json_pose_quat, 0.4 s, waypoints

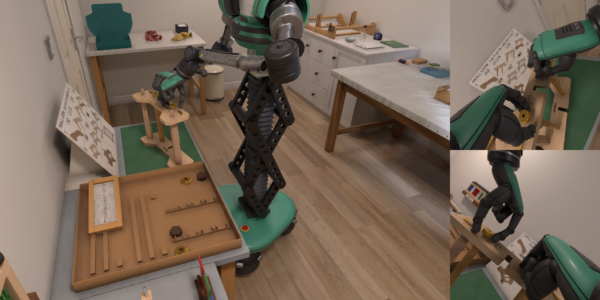R 437 43 238, 54 35 -77, 64 42 64, 0, tips 21 44 80, 16 52 126, 6 44 74, -10 41 66, -22 39 59. L 400 146 247, -2 1 -100, -89 45 3, 30, tips 16 -25 124, 22 -70 125, 6 -70 126, -9 -41 57, -21 -42 51. Base. Camera 565 1253 750, -27 -80 -54, -95 32 0
{"right": {"position": [0.437, 0.043, 0.238], "rotation": [0.163, 0.447, 0.828, 0.298], "gripper": 0.000, "thumb": [0.021, 0.044, 0.080], "index": [0.016, 0.052, 0.126], "middle": [0.006, 0.044, 0.074], "ring": [-0.010, 0.041, 0.066], "little": [-0.022, 0.039, 0.059]}, "left": {"position": [0.400, 0.146, 0.247], "rotation": [0.007, 0.526, -0.851, -0.011], "gripper": 0.030, "thumb": [0.016, -0.025, 0.124], "index": [0.022, -0.070, 0.125], "middle": [0.006, -0.070, 0.126], "ring": [-0.009, -0.041, 0.057], "little": [-0.021, -0.042, 0.051]}, "base": [0.000, 0.000, 0.000]}

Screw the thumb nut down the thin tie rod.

{"right": {"position": [0.438, 0.043, 0.224], "rotation": [0.158, 0.450, 0.831, 0.287], "thumb": [0.021, 0.044, 0.081], "index": [0.017, 0.045, 0.123], "middle": [0.006, 0.043, 0.075], "little": [-0.022, 0.038, 0.060]}, "left": {"position": [0.404, 0.148, 0.244], "rotation": [-0.002, 0.819, -0.574, -0.013], "index": [0.022, -0.075, 0.127], "middle": [0.005, -0.066, 0.125], "ring": [-0.010, -0.042, 0.056], "little": [-0.021, -0.041, 0.052]}, "base": [0.000, 0.001, 0.000]}
